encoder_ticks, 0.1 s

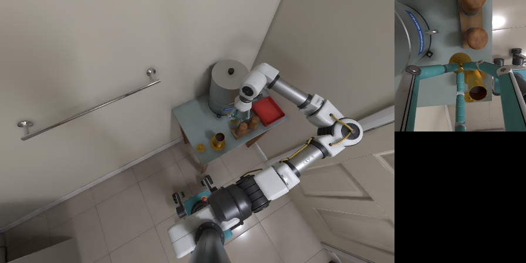R joints 3 101 17 114 -77 95 62, 411 -398 199, 1 -1 -100, -82 58 -1, 7, tips 0 -9 199, 9 5 199, -8 5 199. Torso joints 229. Base. Camera 164 -36 985, 32 -16 -93, -45 -89 0
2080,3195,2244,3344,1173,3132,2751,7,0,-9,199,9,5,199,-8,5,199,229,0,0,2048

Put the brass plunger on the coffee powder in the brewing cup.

2043,3267,2271,3438,1238,3061,2861,0,0,1,195,-4,-2,193,5,-3,194,229,0,0,2048
